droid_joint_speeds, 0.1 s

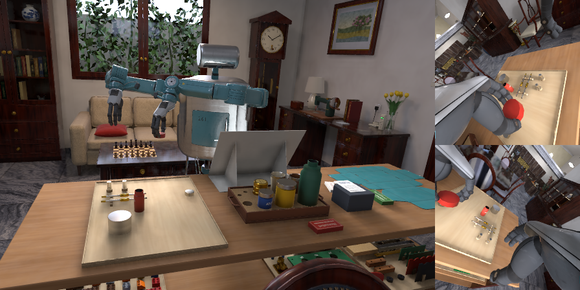R joints 131 81 -107 118 85 -69 28, 467 -358 1094, 0 0 -100, 98 18 0, 67, tips 16 6 124, 24 87 125, 7 88 126. L joints 106 -13 -86 79 60 -91 86, 475 -154 1060, 0 0 -100, -100 8 0, 40, tips 15 -19 124, 24 -74 125, 7 -74 125. Torso joints 295. Base. Camera 1699 289 1391, -95 -15 -28, -17 98 6

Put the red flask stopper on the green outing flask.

[0.00, -0.01, 0.00, -0.01, 0.00, 0.00, 0.00, 0.30, 0.000, 0.000, 0.000, 0.000, 0.000, 0.000, 0.000, 0.000, 0.000, 0.00, 0.00, 0.00, -0.01, 0.00, 0.01, -0.01, 0.74, 0.000, 0.000, 0.000, 0.000, 0.000, 0.000, 0.000, 0.000, 0.000, 0.000, -0.037, 0.069, 0.00]
